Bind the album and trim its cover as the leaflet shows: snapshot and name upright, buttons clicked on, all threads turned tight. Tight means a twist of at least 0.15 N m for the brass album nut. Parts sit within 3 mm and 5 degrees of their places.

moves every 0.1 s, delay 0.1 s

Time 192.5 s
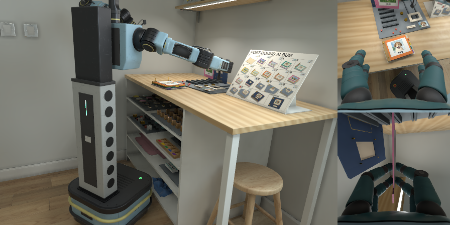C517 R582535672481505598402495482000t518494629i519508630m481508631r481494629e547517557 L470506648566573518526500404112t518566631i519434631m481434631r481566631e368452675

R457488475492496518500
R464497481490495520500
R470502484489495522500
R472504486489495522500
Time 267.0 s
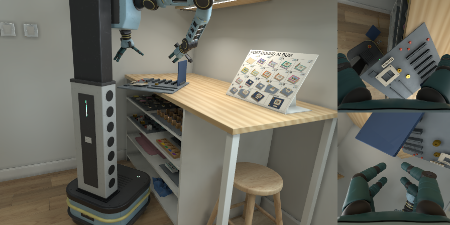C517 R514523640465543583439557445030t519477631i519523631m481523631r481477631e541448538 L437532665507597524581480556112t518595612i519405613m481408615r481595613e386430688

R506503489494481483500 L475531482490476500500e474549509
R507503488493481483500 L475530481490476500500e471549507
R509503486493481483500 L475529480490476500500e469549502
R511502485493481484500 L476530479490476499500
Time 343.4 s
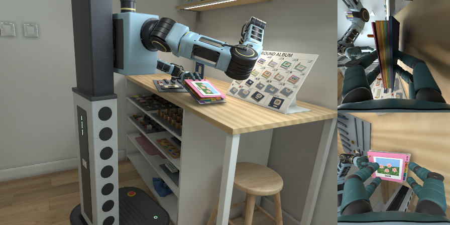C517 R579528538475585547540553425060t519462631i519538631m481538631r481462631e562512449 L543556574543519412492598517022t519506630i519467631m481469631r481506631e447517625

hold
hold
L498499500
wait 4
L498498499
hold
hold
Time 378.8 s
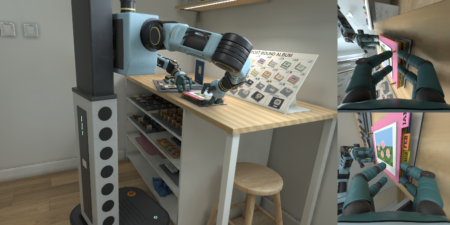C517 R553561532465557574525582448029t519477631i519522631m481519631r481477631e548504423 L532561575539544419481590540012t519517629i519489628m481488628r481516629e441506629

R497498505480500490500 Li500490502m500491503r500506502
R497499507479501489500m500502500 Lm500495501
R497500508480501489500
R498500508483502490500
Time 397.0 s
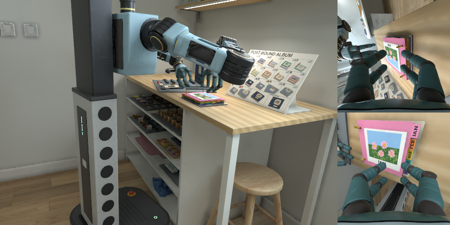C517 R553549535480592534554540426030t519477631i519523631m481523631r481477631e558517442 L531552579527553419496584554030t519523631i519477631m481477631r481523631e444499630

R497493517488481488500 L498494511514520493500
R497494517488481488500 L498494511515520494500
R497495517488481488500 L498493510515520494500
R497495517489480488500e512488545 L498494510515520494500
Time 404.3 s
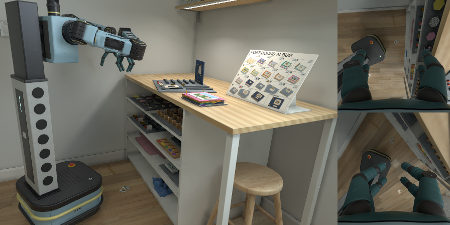C517 R436546638500600500596500470031t519476631i519524631m481524631r481476631e461511569 L401543689500600500592500539112t519566631i519434631m481434631r481566631e326474698

Rt500469501i500535501m500535501r500465501
Rt500470498i500535498m500534498r500466498
Rt500478496m500524496r500477496
Ri500512497m500512497r500488497
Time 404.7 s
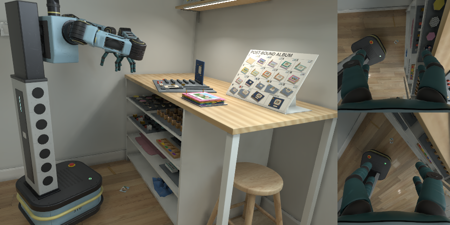C517 R436546638500600500596500470100t519442633i519558633m481558633r481442633e461511569 L401543689500600500592500539112t519566631i519434631m481434631r481566631e326474698

Rt500495499
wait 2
R499502499 L499502499
R499505499e500506501 L499505499e501506500
R499509499e500510501 L499509499e501511500
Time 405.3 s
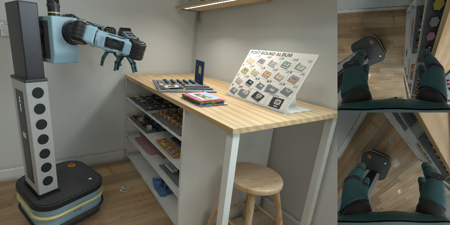C517 R436546638500600500596500470112t519434631i519566631m481565631r481434631e461511569 L401543689500600500592500539112t519566631i519434631m481434631r481566631e326474698

R500513499e500515501 L499513499e501515500
R500517500e500518501 L500517500e501519500
R499522500e500523501 L499522500e501523500
R499526499e500526501 L499526499e501527500
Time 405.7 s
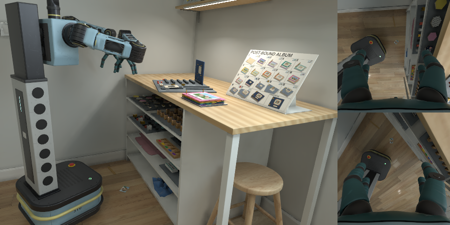C517 R436550638500600500596500470112t519434631i519566631m481565631r481434631e461515569 L401547689500600500592500539112t519566631i519434631m481434631r481566631e326478698

R499530499e500529500 L499530499e501530500
R499533499e500531500 L499533499e502532500
R499534499e499532500 L499534499e502533500
R500533499e499532500 L499533500e502532500
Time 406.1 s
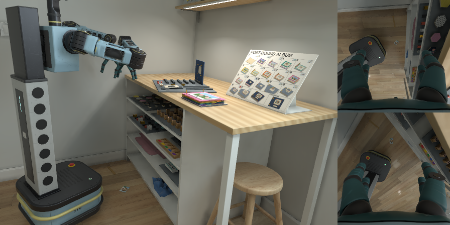C517 R436560638500600500596500470112t519434631i519566631m481565631r481434631e461526569 L401558689500600500592500539112t519566631i519434631m481434631r481566631e326490698

R500530499e500530500 L499530500e501531500
R500530500e500530501 L500530500e501531500
R499529500e500530501 L500529499e501531500
R499529499e500530501 L499529499e501531500
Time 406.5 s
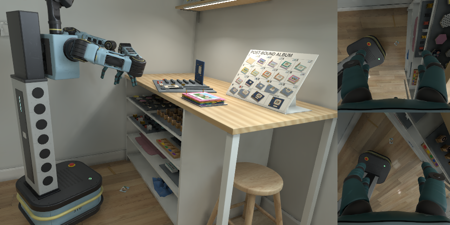C517 R436571638500600500596500470112t519434631i519566631m481565631r481434631e461536568 L401568689500600500592500539112t519566631i519434631m481434631r481566631e327500698

R499529499e500530501 L499529499e501530500
R499530499e500530501 L499529499e501530500
R499530499e500531501 L499530500e501531500
R499531500e500531501 L499531500e501532500
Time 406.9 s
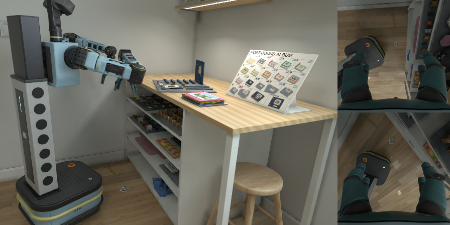C517 R436580638500600500596500470112t519434631i519566631m481565631r481434631e461545568 L401578689500600500592500539112t519566631i519434631m481434631r481566631e327509698

R500531500e500531501 L499531500e501532500
R500529500e500531501 L500529499e501531500
R500529499e500531500 L500529499e501531500
R499528499e500530501 L500528499e501530500
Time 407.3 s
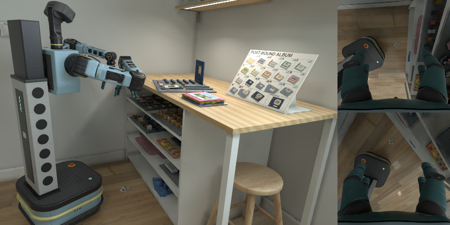C517 R436590638500600500596500470112t519434631i519566631m481565631r481434631e461555568 L401588689500600500592500539112t519566631i519434631m481434631r481566631e327519698

R499530499e500530500 L499530499e501531500
R499529499e500530501 L499529500e501530500
R499530499e500530501 L499530500e501531500
R499530499e500531501 L499530500e501531500
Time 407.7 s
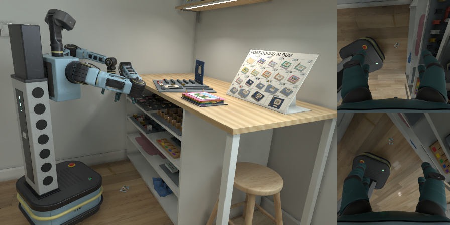C517 R436598638500600500596500470112t519434631i519566631m481565631r481434631e461563568 L401596689500600500592500539112t519566631i519434631m481434631r481566631e327526698

R500531500e500531501 L499531499e501532500
R500531500e499532501 L499531499e501532500
R500529500e500530501 L500529499e501531500
R499530499e500531500 L500530499e501531500
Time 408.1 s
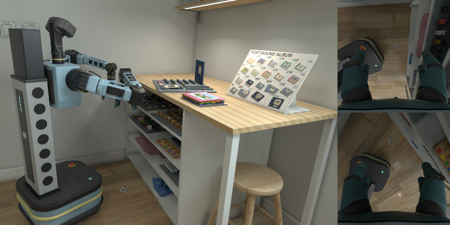C517 R436608638500600500596500470112t519434631i519566631m481565631r481434631e461572568 L401606689500600500592500539112t519566631i519434631m481434631r481566631e327536698

R499530499e500530500 L500529500e501531500
R499529499e500530500 L499529500e501530500
R500528500e500529501 L499528500e501530500
R500528500e500530501 L499529499e501530500
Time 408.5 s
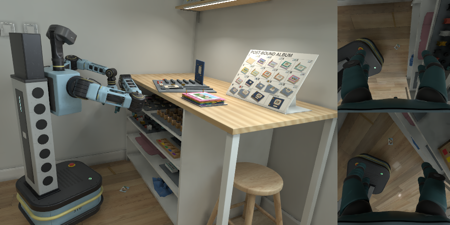C517 R436619638500600500596500470112t519434631i519566631m481565631r481434631e461584568 L401617689500600500592500539112t519566631i519434631m481434631r481566631e327548698

R500529500e500530501 L499529499e501531500
R499530499e500531500 L500530499e501531500
R499529499e500530501 L500529500e501531500
R499530499e500531501 L500529500e501531500
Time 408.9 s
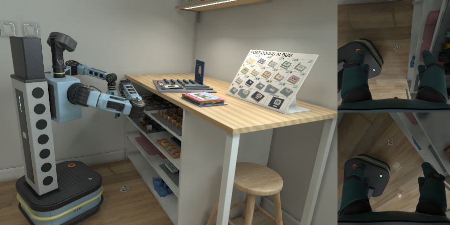C517 R436629638500600500596500470112t519434631i519566631m481565631r481434631e461594568 L401626689500600500592500539112t519566631i519434631m481434631r481566631e327558698

R500530500e500531501 L499530500e501531500
R500529500e500531501 L499529499e501531500
R500527500e500530501 L499527499e500530500
R499523499e500528502 L499524499e500528500
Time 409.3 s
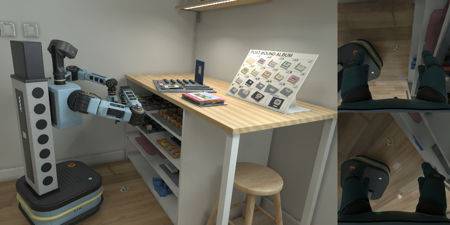C517 R436638638500600500596500470112t519434631i519566631m481565631r481434631e461604569 L401636689500600500592500539112t519566631i519434631m481434631r481566631e327567698

R499519499e500523501 L500520500e500523500
R499515500e500518501 L500515500e501518500
R499511500e500512501 L500510500e501512500
L499506499
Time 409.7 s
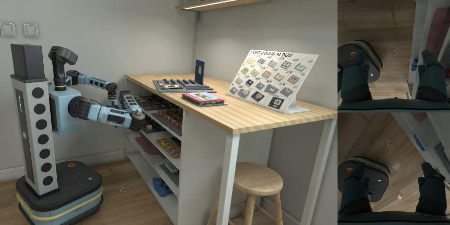C517 R436644638500600500596500470112t519434631i519566631m481565631r481434631e461610569 L401642689500600500592500539112t519566631i519434631m481434631r481566631e326573698

hold
hold
hold
hold
R500502500 L500502500
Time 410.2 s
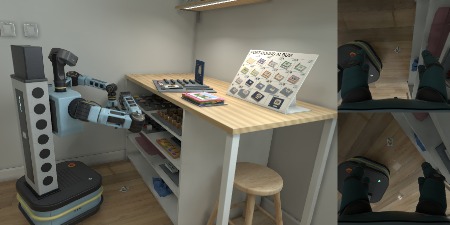C517 R435645638500600500596500470112t519434631i519566631m481565631r481434631e461611569 L401643689500600500592500539112t519566631i519434631m481434631r481566631e326574698

R500506500e500507500 L500507500e501508500
R500513499e500513500 L500513500e501514500
R500519499e500521500 L500519499e501521500
R500525499e500525500 L500525499e501525500
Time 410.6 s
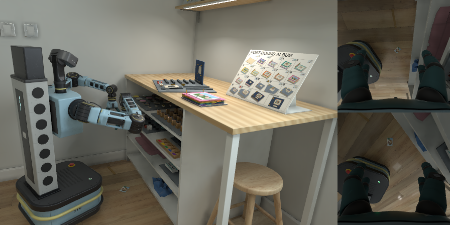C517 R436649638500600500596500470112t519434631i519566631m481565631r481434631e461614569 L401646689500600500592500539112t519566631i519434631m481434631r481566631e327578698

R499531500e500529500 L499530499e501529500
R499533500e500531500 L499533500e501531500
R499533500e500532500 L499533500e501532500
R500532499e500532500 L499533500e501533500
